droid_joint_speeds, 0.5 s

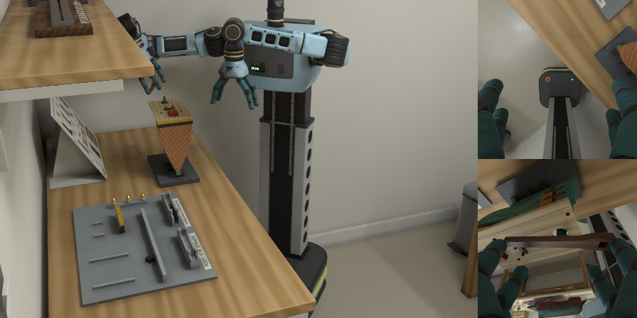R joints 64 71 -39 102 -67 112 16, 402 -310 309, -15 39 -91, -93 -36 0, 109, tips 18 -62 131, 19 64 131, -19 44 135, -19 -44 135. L joints 104 18 -85 83 -78 101 -23, 474 29 311, 0 0 -100, 0 -100 0, 112, tips 19 66 131, 19 -66 131, -19 -66 131, -19 66 131. Torso joints 761. Base. Camera 1890 705 822, -83 -39 -41, -42 91 -1

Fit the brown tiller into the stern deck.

[0.34, -0.31, -0.37, -0.11, 0.00, 0.12, -0.27, 0.15, 0.000, 0.000, 0.000, 0.000, 0.000, 0.000, 0.000, 0.000, 0.000, 0.000, 0.000, 0.000, 0.00, 0.00, 0.00, 0.01, 0.00, 0.00, 0.00, 0.00, 0.000, 0.000, 0.000, 0.000, 0.000, 0.000, 0.000, 0.000, 0.000, 0.000, 0.000, 0.000, 0.001, 0.000, 0.000, 0.000]
